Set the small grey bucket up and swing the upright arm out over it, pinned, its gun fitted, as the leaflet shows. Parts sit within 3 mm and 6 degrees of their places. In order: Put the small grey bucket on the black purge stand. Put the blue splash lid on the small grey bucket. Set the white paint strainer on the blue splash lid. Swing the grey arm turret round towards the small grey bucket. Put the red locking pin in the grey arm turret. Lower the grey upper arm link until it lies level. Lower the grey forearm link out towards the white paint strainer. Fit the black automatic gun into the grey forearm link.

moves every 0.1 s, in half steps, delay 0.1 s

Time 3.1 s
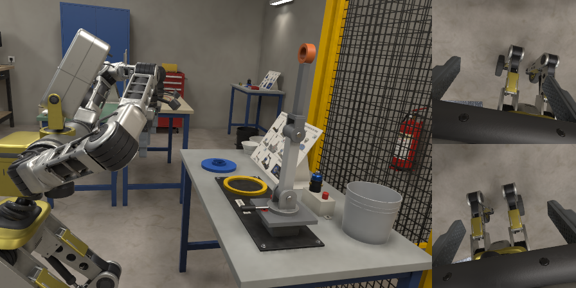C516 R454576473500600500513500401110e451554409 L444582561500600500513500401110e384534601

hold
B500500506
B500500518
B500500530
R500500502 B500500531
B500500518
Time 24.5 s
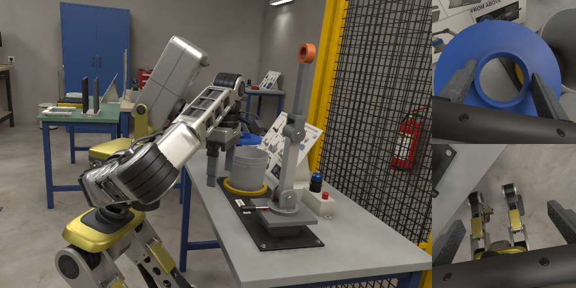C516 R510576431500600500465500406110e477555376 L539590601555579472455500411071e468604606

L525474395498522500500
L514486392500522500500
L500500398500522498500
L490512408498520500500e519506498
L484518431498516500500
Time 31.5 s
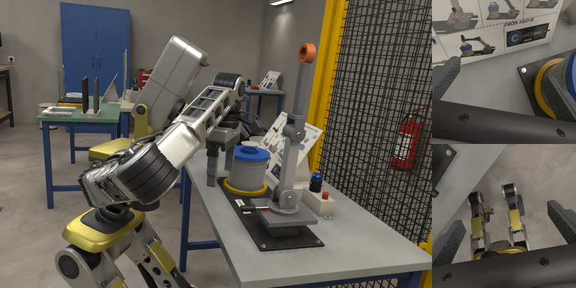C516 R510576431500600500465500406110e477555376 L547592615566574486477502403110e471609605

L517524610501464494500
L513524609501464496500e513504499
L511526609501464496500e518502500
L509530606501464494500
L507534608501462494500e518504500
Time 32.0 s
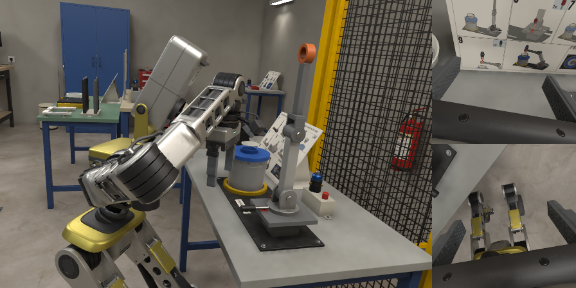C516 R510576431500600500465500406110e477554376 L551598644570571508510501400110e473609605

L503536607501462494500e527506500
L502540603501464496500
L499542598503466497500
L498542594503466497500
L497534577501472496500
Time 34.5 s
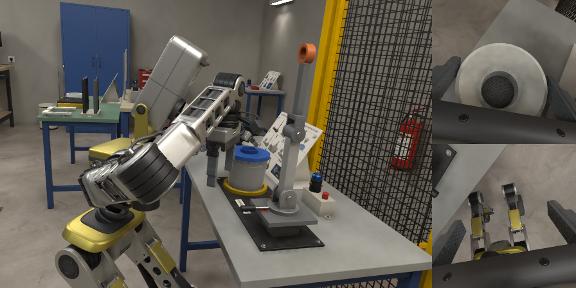C516 R510576431500600500465500406110e477554376 L562627691562567541555500417110e493601605

L500500500500500500460
L500500500500500500460
L500500500500500500490
L500498500500500500490
L500490500500500500490
L500478500
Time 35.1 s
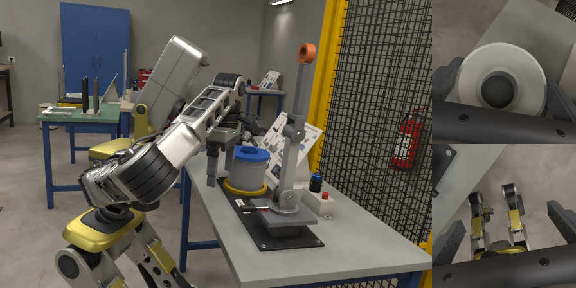C516 R510576431500600500465500406110e477554376 L562627691562567541555500417102e493601605

L500460500
L500450500
L500458500
L502472500
L500486500
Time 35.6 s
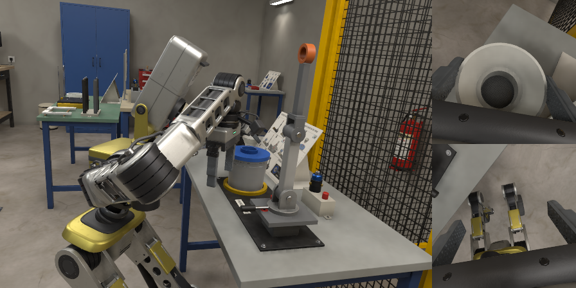C516 R510576431500600500465500406110e477554376 L562617691562567541555500417102e494597606

hold
hold
hold
L496486491500504500500
L491472477500510500500
L483456455500516500500e466520505
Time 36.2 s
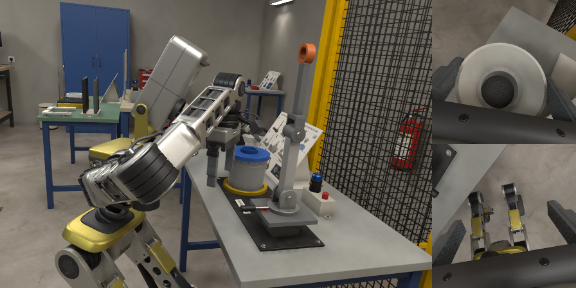C516 R510576431500600500465500406110e477554376 L561615690563567540554500416102e494597606

L479446436500522500500
L477440417500526500500
L480444405500528500500
L481450400500528502500
L484456394498530502500
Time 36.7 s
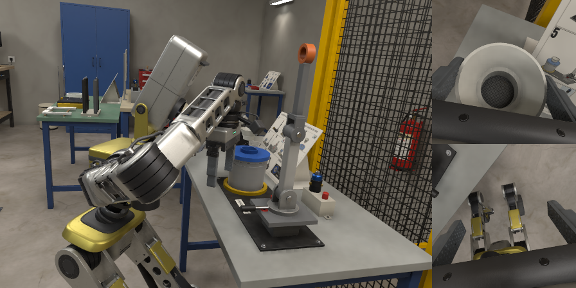C516 R510576431500600500465500406110e477554375 L556601672569566528537501407102e485604606

L485460390498530500500e479522495
L485464390498530500500e480518496
L488468389498530502500e487516495
R502500502 L491470385498530500500e495516495
R505506513e499490506 L491474385498530500500e486510497
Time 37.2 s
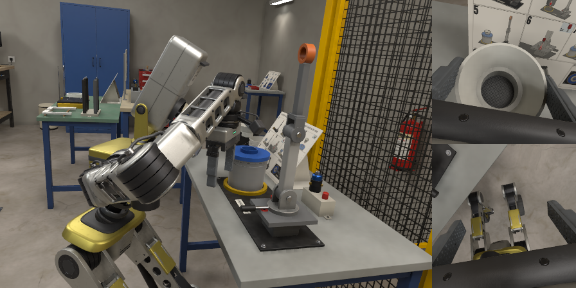C516 R510576431500600500465500406110e477554376 L552592647574567511515501401102e480610605

R510514529498500498460e499478514 L491476385498530500500e482502500
R519524551499498496460e504462528 L491478385498530502500e479496502
R529534572499498496460e513454544 L491480383498530502500e481492502
R535542583499498496460e531464556 L491482383500530500500e494494501
R538546588499498494460e546484561 L493484384498530500500e506498501
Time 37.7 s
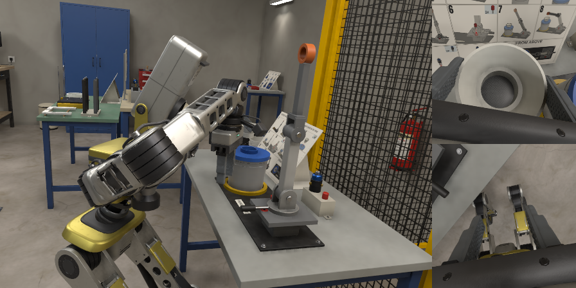C516 R514581441502600499465500406049e479547382 L548585613574567490487500401102e475610605

R538548588499498494470 L495484382498530500500
R538552588499498494500 L493486382498530502500
R536556586497500493500 L493486382498530500500
R537560584499500494500 L495488384498530500500
R534560579499498494500e540512568 L496490389498530500500
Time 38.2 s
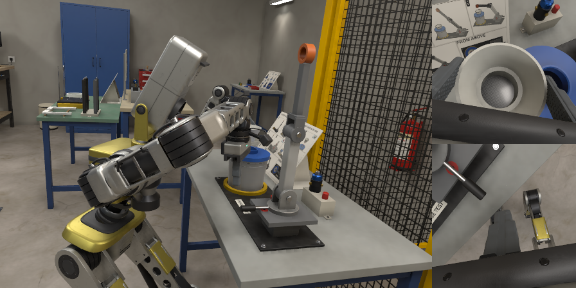C516 R523592461506600497467500406000e492546399 L546581586569567474464500407102e479609605

R530558570499498494500 L497492395498528500500
R521544552499498494500 L497496420498520502500
R515530534 L499496447500514502500
R506514518 L500496473
L500498490
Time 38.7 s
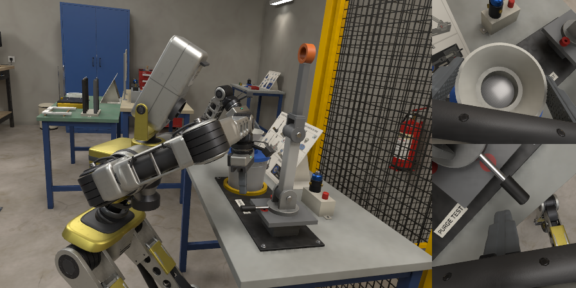C516 R531607479511599496468499405000e500549414 L545579560561568459444500417102e485605606

hold
hold
L500502500
L500508500e487506501
L502514500e484508500
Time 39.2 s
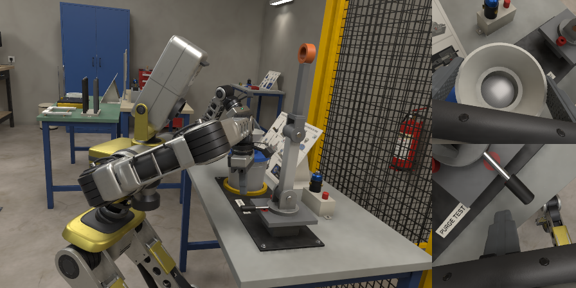C516 R531607480511599496468500405000e501550414 L545580559561567458443500418102e485605606

L500518500
L500524500
L500528500
L500526498
L500524500
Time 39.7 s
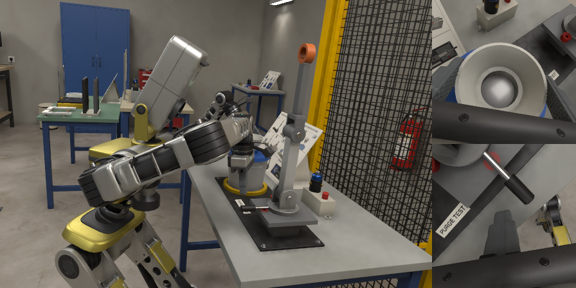C516 R531607480511599496468500405000e501550414 L545586559561567458443500418102e481609605

L500520500
L500512500
L500506500
L502506500500500500500
hold
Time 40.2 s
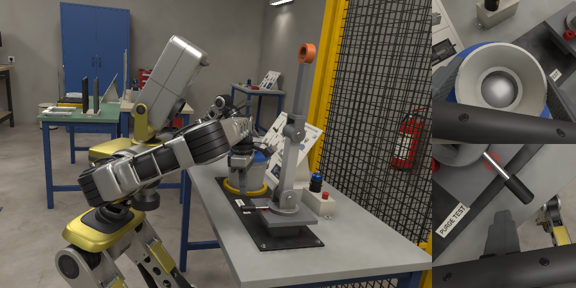C516 R531607480511599496468500405000e501550414 L545589559561567457443500418102e478612604

hold
L500506500500500502514
hold
hold
hold
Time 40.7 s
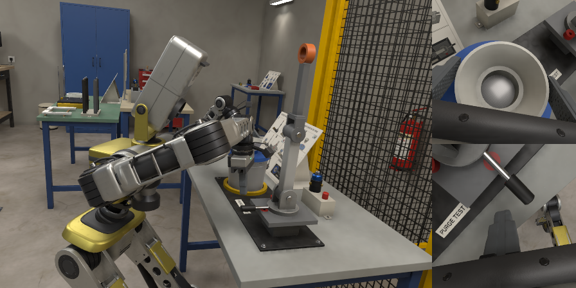C516 R531607480511599496468500405000e501550414 L545589559561567457443499418110e478612604

R502506500 L498496502
R502514500 L493490505
R500530498 L483478513
R501544496 L471466518
R501546484 L466458523
R503536468 L464456525
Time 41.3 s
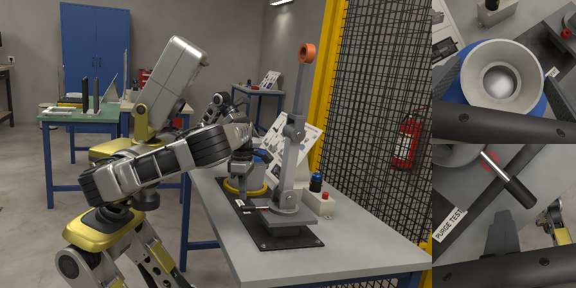C516 R531613480511599496468500405000e502552414 L542585561561567457443499418110e479611605

R509522451 L469462522
R516508438 L478474516e507484504
R524502429 L488486508e497490503
R532498427 Le498496502
R540496431498502500500 L500498500
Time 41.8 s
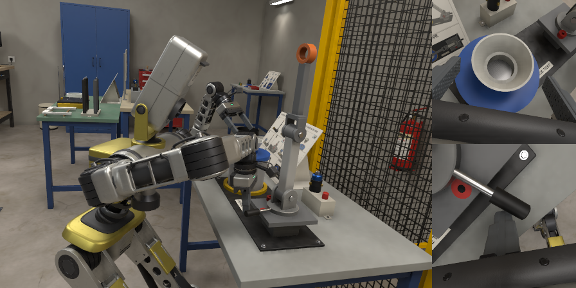C516 R534618467512599497468501405000e500556403 L535577566561567457443499418110e481607606

R549494437
R556494443
R562496450e499506494
R569496458
R582498461
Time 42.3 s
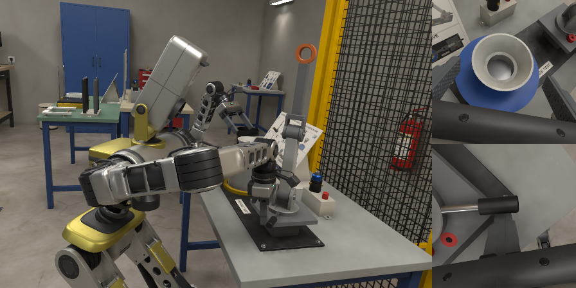C516 R546618453510599497468500405000e498559396 L535576566561567457443499418110e482607606

R610500457 L507502497502500500500
R507506497500500502514 L509502496500500502500 B500500500
R507506497500500500505
L504502499
hold
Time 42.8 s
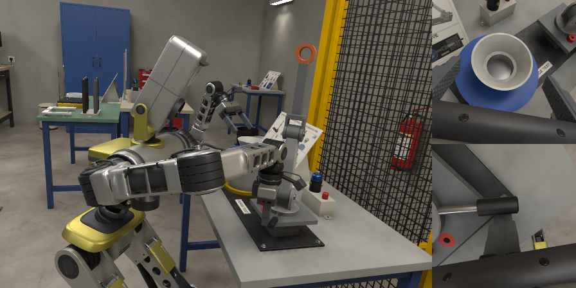C516 R546618453502600499472499404000e499561398 L535576566561567457443499418110e482607606

hold
R506500499499502496500
R504500501
R502500500
hold
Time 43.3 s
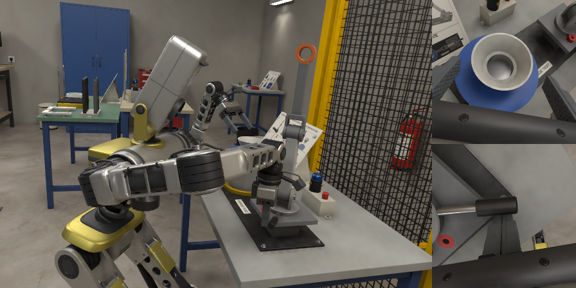C516 R546618453504600498471499404000e499560397 L534576566561567457443499418110e481607606

R500498500
R498498498499502496500
R497496495499504494500
R494494490498504491500
R501494488498504491500
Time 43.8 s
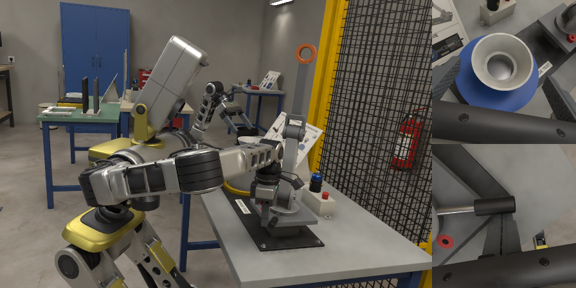C516 R545618452507600497470499405000e498559396 L534576566561567457443499418110e481607606

R509496486500504492500
R522498482
R537498480498502498500
R547500482
R550500486
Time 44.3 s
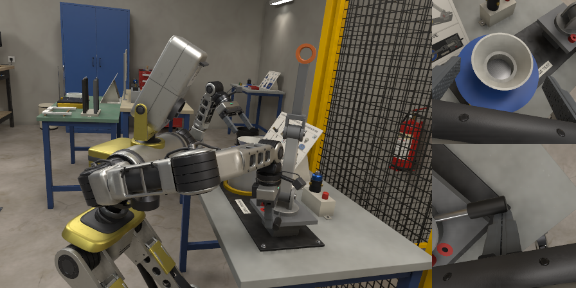C516 R549617448512599496467500405000e497559395 L534576566561567457443499418110e481607606

R551502491
R554502496
R551504499
R549504503
R538502502
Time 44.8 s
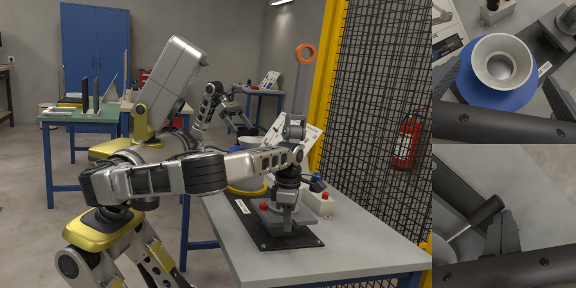C516 R562617446512599496467500406000e501562401 L534576566561567457443499418110e481607606

R528502502
R518502502
R516502500501500496500
hold
hold
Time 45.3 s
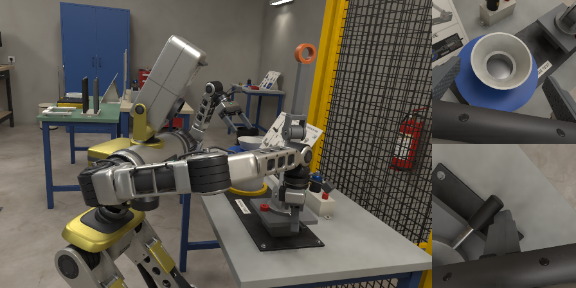C516 R566617447511599496468499405000e504564405 L534576566561567457443499418110e481607606

R509492498 L512500490502496502500
R499478494 L526498477501488504460
R481454485e477466476 L544494459499480506460
R460436477500500492500 L555490447499472506460
R445440463496496489500 L565490439498468508470
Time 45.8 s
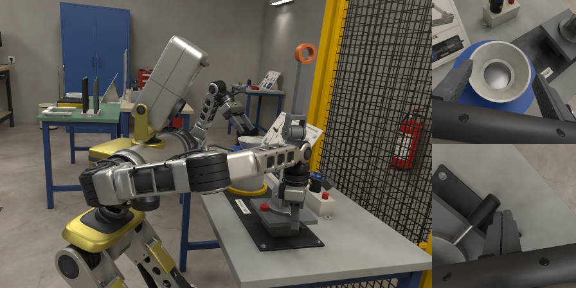C516 R565615446512599496468500405000e502561402 L538576563562568461448498415080e485603607

R440444448495494487500 L572488434498466510500
R434450436496494483500 L574486434498466510500
R431456432496494481500 L576484435498464510500
R431462432494494480500 L577486437498464510500e586414455
R436464437494494482500 L577486439500464510500e577414449
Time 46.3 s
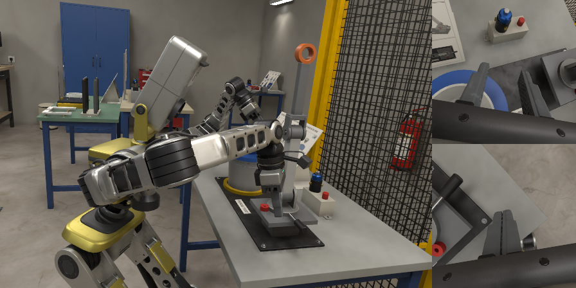C516 R548599432527596493472501404000e484552383 L558572544565574481479493402040e505583603

R451472454495494487500 L578486442500464508500e564410442
R468482468497496493500 L578490442498464510500
R485492484498498498500 L580492444498464510500e551420427
L582496444498464510500e549426419
L582502444498464508500e542430413
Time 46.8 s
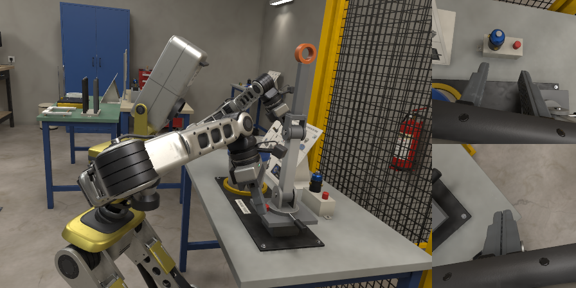C516 R537592421538592491476501403000e469552372 L579570528560580501513492401040e523560586

L583510449498464510500
L580522452498464510500
L577536458498464510500
L567556466498464508500
L555572475498464508500
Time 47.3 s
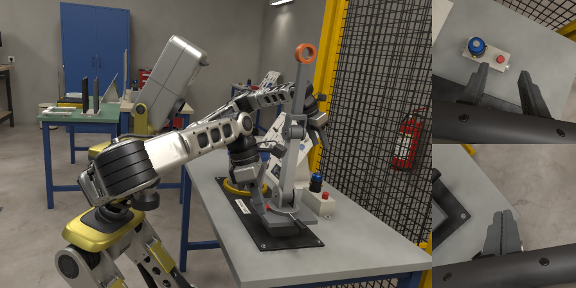C516 R536592421537592491476500403000e469552372 L600574514548586518545494411040e534548561

L538586488498466510500
L523594499498466510500e534548467
L508596508498466510500e530556484
L499590512498470510500
L494566511499478506500
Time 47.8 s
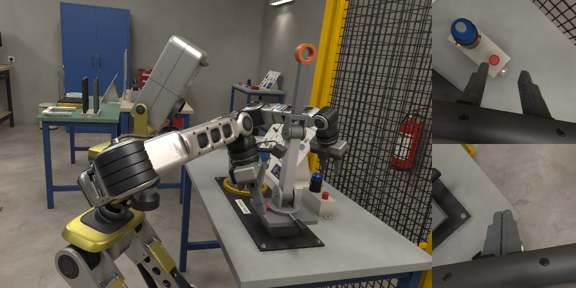C516 R537592421537592491476500403000e469552372 L609597511532590531572498430040e543557548

L494544509499484504500
L495522505
hold
L500498500
hold
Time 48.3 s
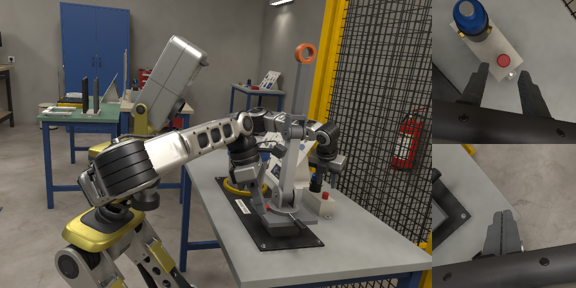C516 R537592421537592491476500403000e469552372 L607608513525591534580500440040e545561548

L502500500
L502508502
L505518505
L508534512e500498502
L511544517e501504504
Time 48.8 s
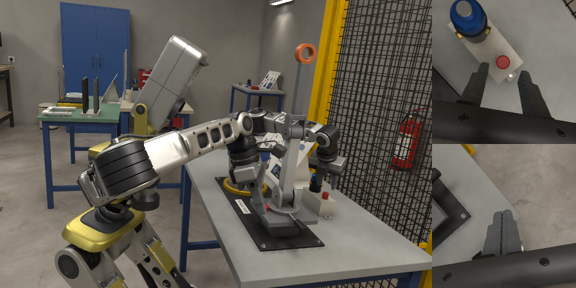C516 R536592421537592491476500403000e469552372 L608610514525591533580500439040e545562549

L511546515e503512507
L509542514e503510505
L506530510
L505516505
hold
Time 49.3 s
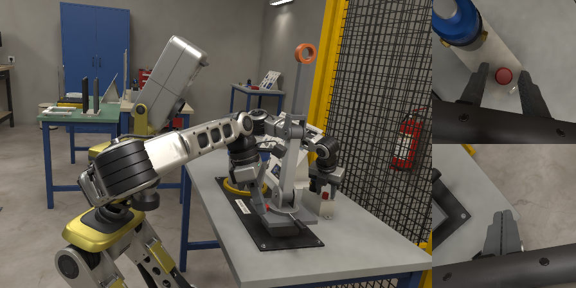C516 R536592421537592491476500403000e469552372 L610620518525591533580500440040e546564550

hold
L500500500500500500460
hold
hold
hold
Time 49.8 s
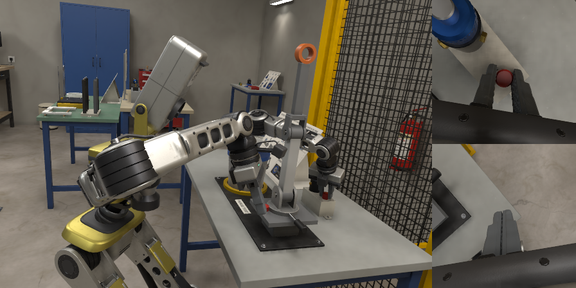C516 R536592421537592491476500403000e469552372 L611621518525591534580500440020e546564550

L500498500
L500490500
L500480500
L498464500
L498456500
L500460500
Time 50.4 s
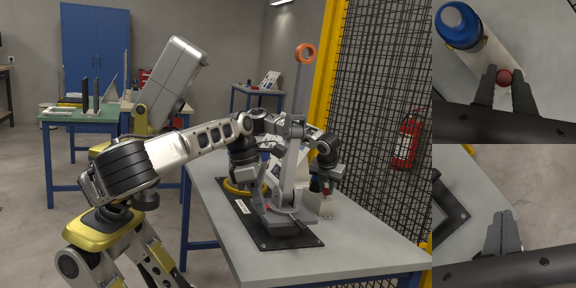C516 R537592421537592491476500403000e469552372 L611615518525591533580500440020e545562550

L500472500
L500486500
hold
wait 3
L502500498
hold
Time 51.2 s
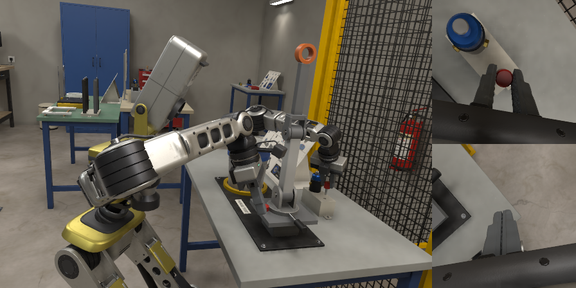C516 R536592421537592491476500403000e469552372 L611610518525591534580500440020e544560549

hold
hold
L491492504500506500500
L476484507500512500500
L453472510500520500500
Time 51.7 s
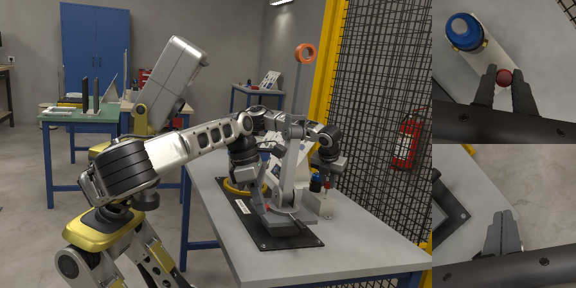C516 R537592421537592491476500403000e469552372 L611610518525591533579500439020e544559550

L433468506500528500500
L416468498500532502500
L406472488500536502500
L402476478500536502500e461476549
L402480472500536502500
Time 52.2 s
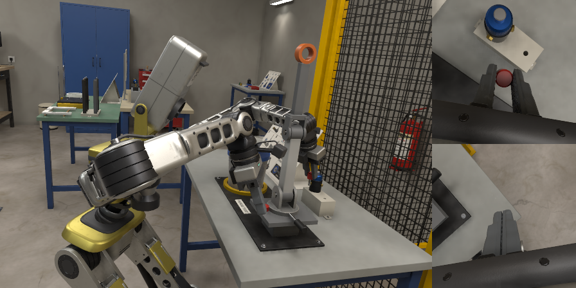C516 R537592421537592491476500403000e469552372 L592602518534591525560500420020e536554566

L403486466500536502500
L404490462500538502500
L408490455500538502500
L409492447500536502500
L416498436500536502500e501480478
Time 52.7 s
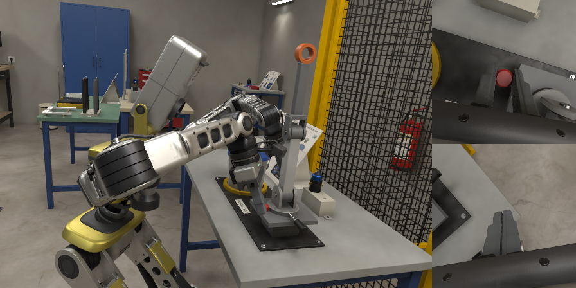C516 R536592421537592491476500403000e469552372 L567598509540591512530500405020e529550573

L422502427500538502500e508480465
L438506419500538502500e515478450
L454510410500538502500e520478437
L478516407500536502500e523486431
L497518413500532502500e524496436
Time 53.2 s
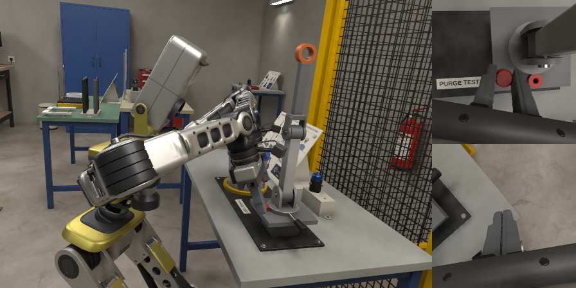C516 R536592421537592491476500403000e469552372 L549599490542591499497500400020e531544562

L506514434500524502500e521504453
L510510455498516500500e519512471
L509506477498508500500e513512488
hold
hold
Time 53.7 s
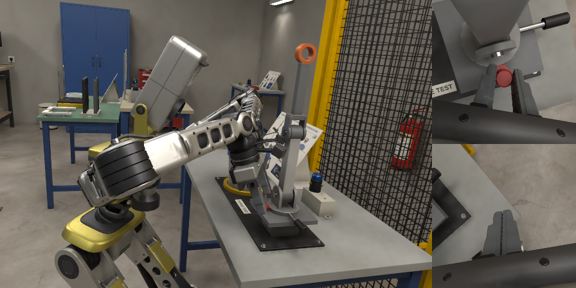C516 R536592421537592491476500403000e469552372 L549602475540591491478500403020e536545551

hold
hold
L498502500
L498510500
L500516500e509510498
L500524500e511516498
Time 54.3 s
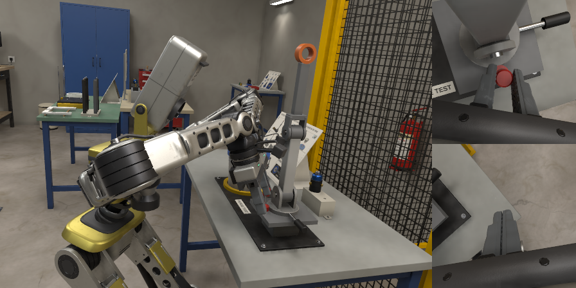C516 R536592421537592491476500403000e469552372 L549603475540591491477500403020e536545551

L500528500e511516496
L500532500e511516496
L500530500500502500500e511514496
L500526500e509512498
L500516500e505510497
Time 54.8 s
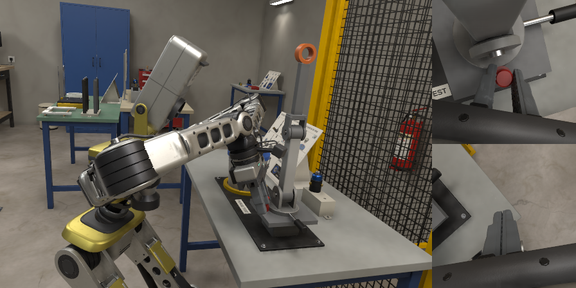C516 R537592421537592491476500403000e469552372 L549611474540591490477500403020e539549550

hold
hold
hold
L500502500500500502515
hold
L500502500
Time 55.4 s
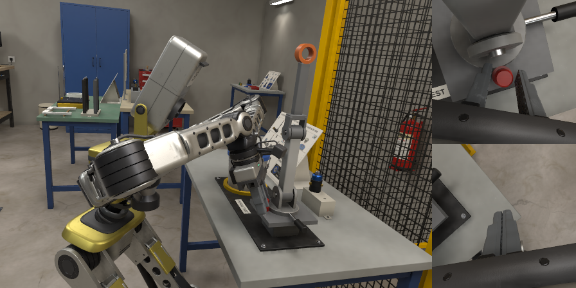C516 R536592421537592491476500403000e469552372 L549612474540591490477500403035e539550550

hold
L498494502
L493484503
L487466503
L480450508500498498500
L479444520500494498500
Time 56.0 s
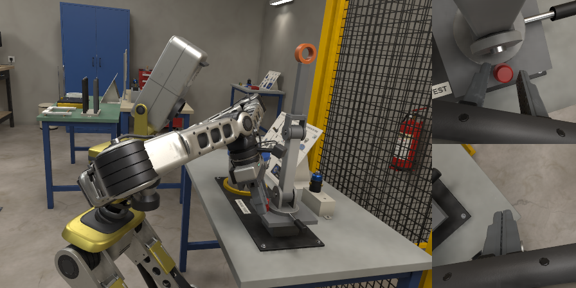C516 R537592421537592491476500403000e469552372 L548609475539591490477499403035e538549551

L485450542503490497500e479484532
L500460566502482492529e479496549
L518472586503474488500e476504564
L539480593503470488500e475514568
L560486589503470486500e480522561
